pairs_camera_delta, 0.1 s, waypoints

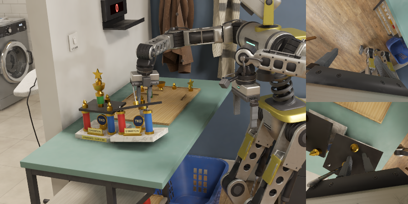R -38 -9 1877, -4 91 41, 97 -6 23, 31. L 302 50 1489, 5 94 34, -26 -32 91, 110. Base. Camera 793, -5 -94 -34

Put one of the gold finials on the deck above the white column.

R: position x=-2 y=+2 z=-8 rotation rx=-2.0 ry=+2.1 rz=+0.9 grip=+1 | L: position x=-1 y=+1 z=+0 rotation rx=-0.1 ry=+0.0 rz=+0.0 | base forward=+0 left=+0 turn_left=+0.0
